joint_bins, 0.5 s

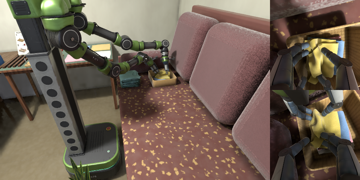R joints -43 37 54 8 -32 128, 671 261 788, 60 2 -80, -18 -97 -16, 30, tips 0 -24 146, 12 23 147, -12 23 146. L joints 7 53 33 38 -94 63, 757 237 775, 17 0 -99, -28 -96 -4, 32, tips 0 26 145, 12 -24 146, -12 -24 146. Torso joints 519. Base. Camera 322 -1043 1454, 9 83 -55, 99 -14 -5

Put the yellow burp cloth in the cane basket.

128 128 130 128 127 128 60 128 128 128 128 128 128 128 128 128 130 132 120 128 130 124 64 128 128 128 128 128 128 128 128 128 128 128 128 128
